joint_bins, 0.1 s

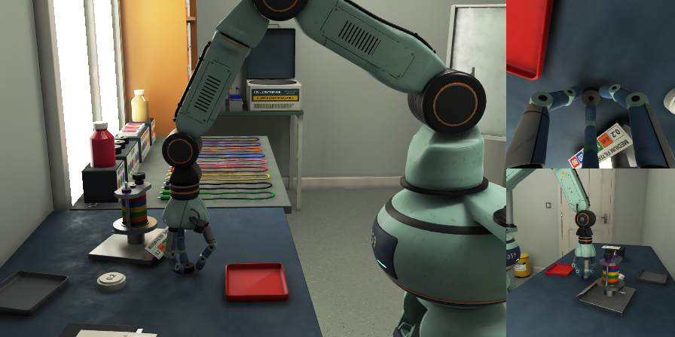R joints 4 49 101 0 27 4, 499 -37 20, -1 0 -100, 99 -15 -1, 30, tips 0 -23 147, 20 12 147, -19 11 146. Torso joints 319. Base. Camera 416 1029 516, -5 -96 -26, -100 5 0

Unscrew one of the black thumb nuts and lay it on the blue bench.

129 123 128 128 133 142 93 128 128 128 128 128 128 127 129 128 128 128 128 128
